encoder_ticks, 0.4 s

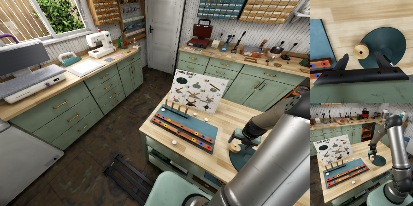R joints 8 32 -9 113 -1 35 -12, 487 -140 71, -3 -9 -100, -3 -100 9, 80. Torso joints 586. Base. Camera 2 190 727, 59 34 -73, 50 -87 0
2134,2417,1948,3338,2032,2445,1912,80,586,0,0,2048

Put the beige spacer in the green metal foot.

2138,2457,1951,3338,2032,2408,1910,80,586,0,0,2048
